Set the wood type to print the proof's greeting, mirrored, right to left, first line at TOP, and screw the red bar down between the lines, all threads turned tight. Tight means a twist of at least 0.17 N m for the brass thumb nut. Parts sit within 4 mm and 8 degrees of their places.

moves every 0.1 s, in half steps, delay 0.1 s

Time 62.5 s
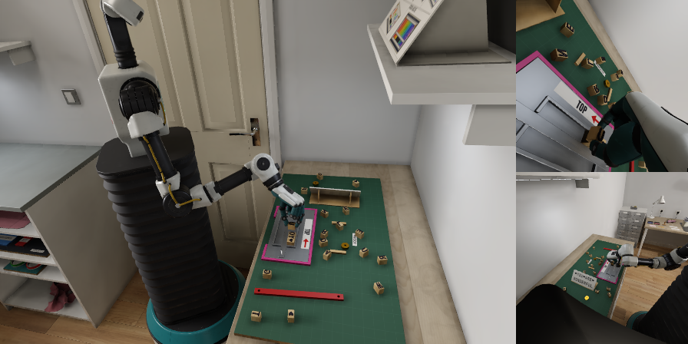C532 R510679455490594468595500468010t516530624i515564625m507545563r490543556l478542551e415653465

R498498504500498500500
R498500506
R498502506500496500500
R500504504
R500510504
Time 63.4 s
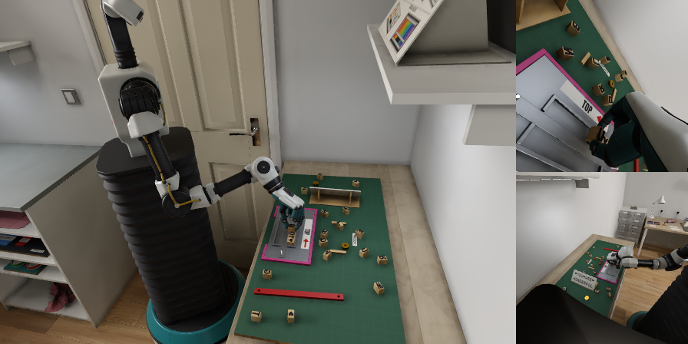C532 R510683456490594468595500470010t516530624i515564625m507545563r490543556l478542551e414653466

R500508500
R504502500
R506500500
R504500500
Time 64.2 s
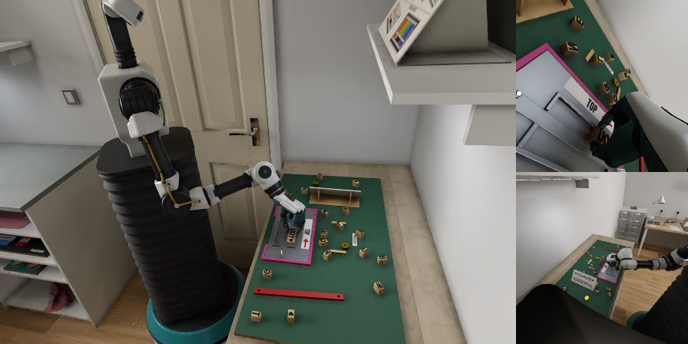C532 R511686455490594467596500470010t514529624i515563625m507545563r490543556l478542551e414653465

hold
Rt501508498i501493498
Rt500503499i500498499
Rt500499500i500501500
Rt500497500i500503500
Rt500495500i500505500
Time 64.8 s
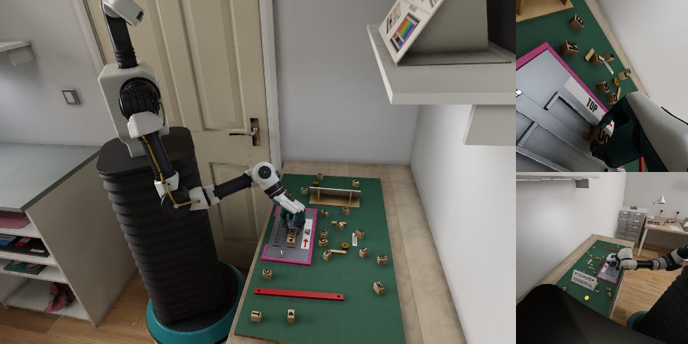C532 R510686455490594467596500470011t514528624i515565625m507545563r490543556l478542551e414653465

Ri500504500
Rt500498500m500499503r500498502l500499501
Rm500499506r500499504l500499503
Rt501500500r500497504l501497504
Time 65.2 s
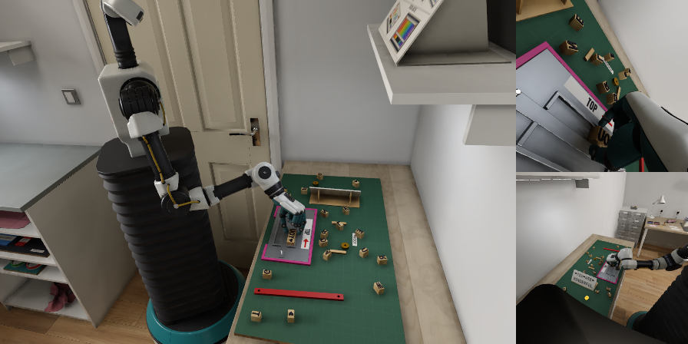C532 R510686454490594467596500470018t514524624i515569625m507545563r490543556l478541551e414653465

R500488502m500500506r500499506l501499505
R500480502m500500502r500499503
R500468498500502500500m500500502r500500502l500500503
R498466492500504500500m500500502r500500502
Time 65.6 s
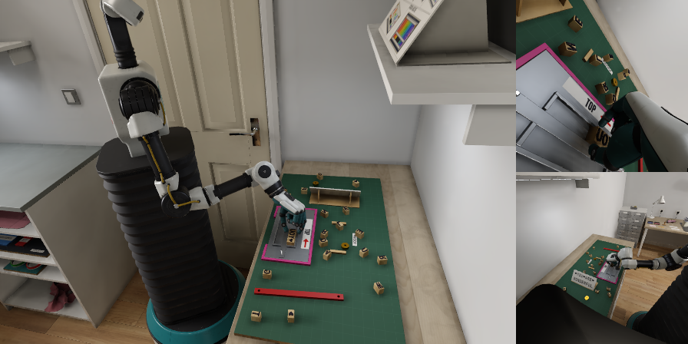C532 R511685454490594467596500470017t515524624i515569625m507544570r490540562l479539557e414653465

R496470472504516500500l500500502
R493480446506530498500m500500502r500500502
R486490409510548495500m499500502r500500502
R483494381512562493500m499500502
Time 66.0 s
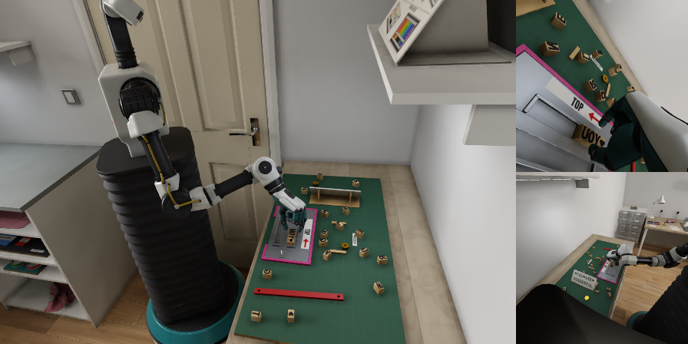C532 R510680450488595471592500461017t515524624i515569625m507543572r490540564l478539559e416651459

R479494361513572489500
R477494353513576487500
R475494349511580483500
R477494351509580483500
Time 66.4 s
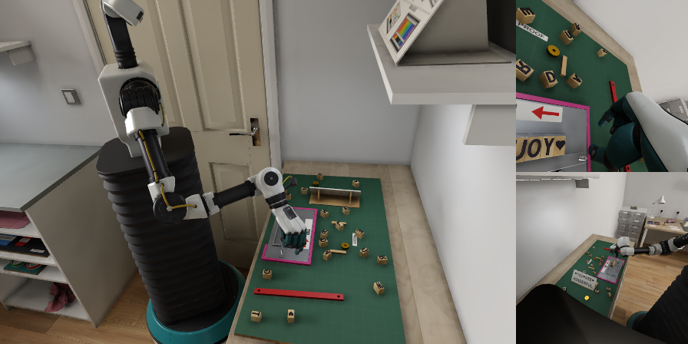C532 R506680425484598486566500425017t515524624i515570625m506543574r490540566l478539559e418640438

R475494353507580482500
R475492355505578482500
R478494367503572482500
R481494387501562484500
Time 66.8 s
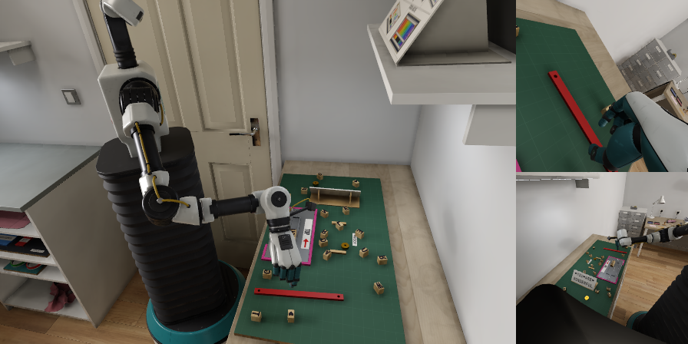C532 R502680396491600498519500402017t515524624i515570625m506543574r490540566l478539559e419625422

R485496421499546488500
R489494451498530492500
R495496480
hold
